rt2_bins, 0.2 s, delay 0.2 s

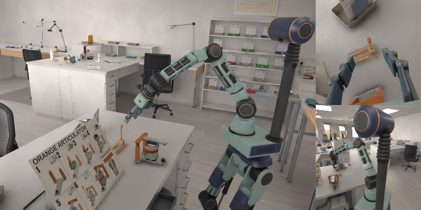R 649 -160 198, 37 -43 -82, -75 -66 1, 70. Base. Camera 925 1086 701, -31 -90 -32, -95 31 5

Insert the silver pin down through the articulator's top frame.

0 129 127 127 129 127 126 126 128 128 128
